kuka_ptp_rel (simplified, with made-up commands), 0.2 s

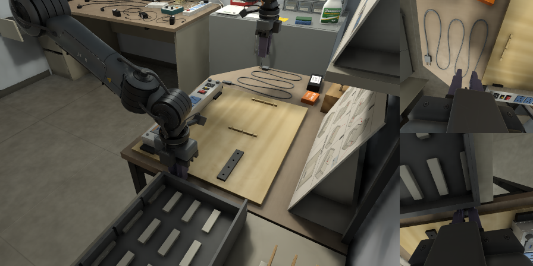R joints -13 3 -1 81 -7 -68 98, 318 -248 14, 0 0 -100, -100 0 0, 14. L joints -15 -5 21 105 -24 -89 3, 322 322 142, 0 0 -100, 0 -100 0, 22. Torso joints 681. Base. Camera 616 -615 531, -41 66 -63, 86 51 -3

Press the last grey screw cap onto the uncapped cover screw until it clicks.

R: PTP_REL {A1 -0.44, A2 -0.09, A3 0.19, A4 1.33, A5 -0.10, A6 -0.91, A7 -0.06}
R: GRIP(0.1)
